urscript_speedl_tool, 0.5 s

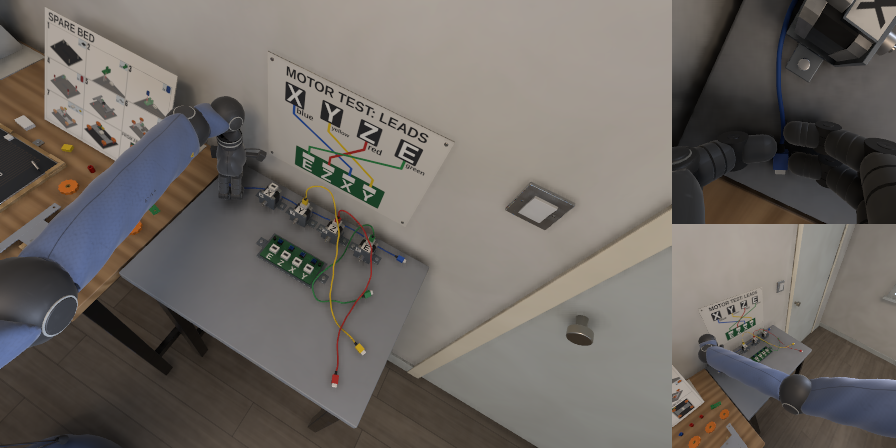R -162 836 634, -1 100 -1, -3 -1 -100, 8, tips 0 -18 158, 15 9 160, -15 15 160. Base. Camera 838, 12 83 54, 99 -15 0

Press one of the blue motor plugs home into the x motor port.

speedl(in_tool([0.000, 0.000, 0.000, 0.00, 0.00, 0.00]), a=5)
rq_move(252)
set_thumb([0.000, 0.009, -0.003])
set_index([0.000, -0.004, -0.002])
set_middle([0.000, -0.007, -0.002])
set_base([0.000, 0.000, 0.000])
